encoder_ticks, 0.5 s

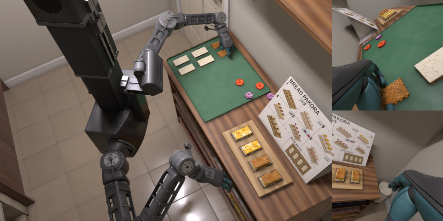R joints 91 68 -59 128 -102 95 -124, 451 -252 1134, 0 0 -100, 100 0 0, 96, tips 15 -12 123, 21 106 124, 4 106 125, -13 107 122. L joints 61 88 -88 56 143 -70 -101, 383 692 811, -1 1 -100, -61 79 2, 29, tips 16 -16 107, 16 -77 108, 7 -44 74, -10 -40 66. Torso joints 282. Base. Camera 541 -691 2404, -23 49 -84, 97 21 -14
3086,2822,1375,3502,890,3134,634,96,15,-12,123,21,106,124,4,106,125,-13,107,122,2743,3047,1049,2690,3680,1253,893,29,16,-16,107,16,-77,108,7,-44,74,-10,-40,66,282,0,0,2048

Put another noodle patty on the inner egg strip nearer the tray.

3086,2822,1375,3502,890,3134,634,96,15,-12,123,21,106,124,4,106,125,-13,107,122,2731,3037,1044,2679,3693,1262,880,22,16,-21,105,16,-72,106,7,-44,71,-10,-40,63,282,0,0,2048
